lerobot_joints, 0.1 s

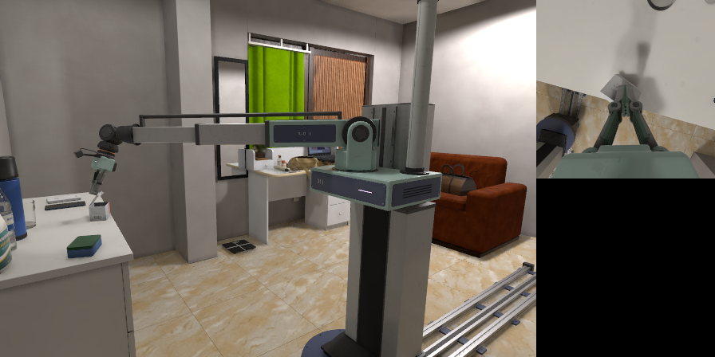R joints 41 89 239 232 19 -78 119, 838 -581 959, 36 12 -93, 31 -95 0, 0. Torso joints 691. Base. Camera 923 765 1212, -54 -82 -17, -84 55 0
{"j1.pos": 40.7, "j2.pos": 89.3, "j3.pos": 239.2, "j4.pos": 232.2, "j5.pos": 19.4, "j6.pos": -78.0, "j7.pos": 118.9, "grip.pos": 0, "t1.pos": 691.4, "forward.pos": 0.0, "left.pos": 0.0, "turn_left.pos": 0.0}

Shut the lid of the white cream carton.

{"j1.pos": 41.0, "j2.pos": 88.0, "j3.pos": 233.3, "j4.pos": 226.4, "j5.pos": 19.5, "j6.pos": -77.0, "j7.pos": 118.2, "grip.pos": 1, "t1.pos": 691.5, "forward.pos": 0.0, "left.pos": 0.0, "turn_left.pos": 0.0}
